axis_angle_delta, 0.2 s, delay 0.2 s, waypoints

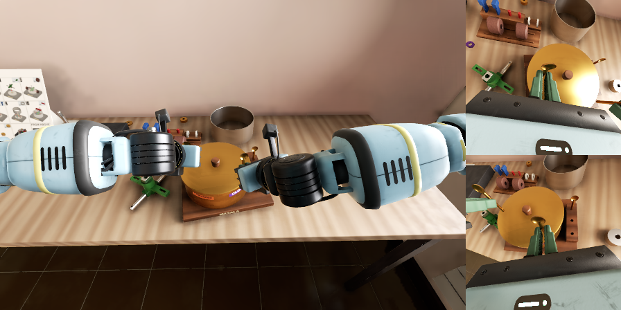R 516 -34 171, 70 34 -63, 44 -90 0, 6. L 559 126 172, 70 -5 -71, -7 -100 0, 6. Base. Head 0 44. Camera 166 -1 555, 72 0 -69, 0 -100 0

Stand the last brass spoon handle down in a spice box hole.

right position: 0.0 0.1 0.0; rotation: -0.50 0.27 -0.82 0.3; gripper: 0.0
left position: 0.1 0.0 0.0; rotation: 0.23 0.45 0.86 0.4; gripper: 0.0
base: -0.3 -1.3 0.0
head: 0.8 -0.1
